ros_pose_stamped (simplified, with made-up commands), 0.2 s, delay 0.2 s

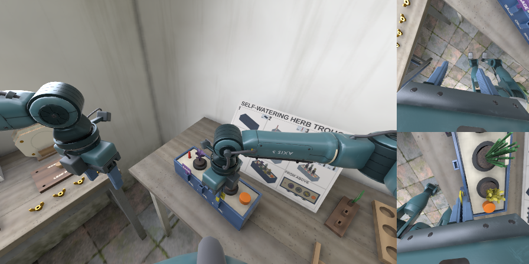R 382 -41 138, 1 1 -100, 75 -66 0, 3. L 333 252 245, 1 2 -100, -24 -97 -2, 67. Base. Head 4 38. Camera 115 5 576, 79 5 -62, 6 -100 0
right_pose: {position: {x: 0.3819, y: -0.0407, z: 0.1377}, orientation: {x: -0.912, y: -0.411, z: -0.006, w: 0.003}}
right_gripper: {position: 0.0027}
left_pose: {position: {x: 0.3330, y: 0.2521, z: 0.2447}, orientation: {x: -0.993, y: 0.121, z: -0.005, w: 0.008}}
left_gripper: {position: 0.0670}
base: {forward: 0.0000, left: 0.0000, turn_left: 0.000}
head: {pan: 0.063, tilt: 0.664}

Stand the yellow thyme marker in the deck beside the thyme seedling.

right_pose: {position: {x: 0.3818, y: -0.0408, z: 0.1273}, orientation: {x: -0.912, y: -0.411, z: -0.006, w: 0.004}}
right_gripper: {position: 0.0000}
left_gripper: {position: 0.0676}
base: {forward: 0.0001, left: 0.0001, turn_left: 0.000}
